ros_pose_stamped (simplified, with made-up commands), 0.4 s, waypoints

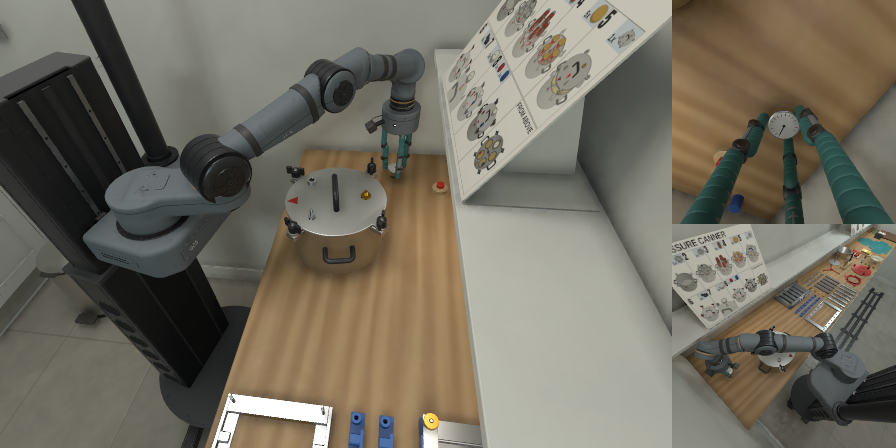R 466 502 34, 0 0 -100, -100 9 0, 48. Base. Camera 626 -389 712, -26 65 -72, 94 34 -4
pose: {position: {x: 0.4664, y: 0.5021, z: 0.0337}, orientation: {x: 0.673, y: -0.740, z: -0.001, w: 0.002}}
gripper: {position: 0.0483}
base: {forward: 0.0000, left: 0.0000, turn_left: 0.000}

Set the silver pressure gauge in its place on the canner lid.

pose: {position: {x: 0.4680, y: 0.5037, z: 0.0789}, orientation: {x: 0.688, y: -0.726, z: -0.002, w: 0.002}}
gripper: {position: 0.0371}
